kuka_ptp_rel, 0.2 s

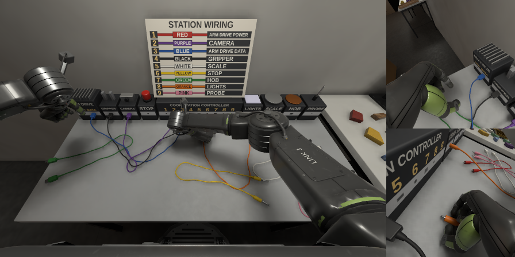R joints 71 -2 -103 62 -129 101 -14, 532 -47 816, 30 0 -96, -1 -100 0, 11, tips 17 29 106, 18 65 108, 6 43 74, -10 40 66, -21 39 60. L joints 98 71 -99 116 -129 98 -44, 476 415 1028, 36 -4 -93, -8 -100 1, 16, tips 15 -25 124, 15 -69 125, 7 -44 74, -10 -40 65, -21 -39 59. Torso joints 449. Base. Head 0 51. Camera 99 3 1412, 62 0 -78, 0 -100 0

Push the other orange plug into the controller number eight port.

R: GRIP(9.6)
R: SET_thumb({thumb_x 0.0, thumb_y 1.7, thumb_z 0.8})
R: SET_index({index_x 0.0, index_y -2.3, index_z -0.1})
L: GRIP(15.9)
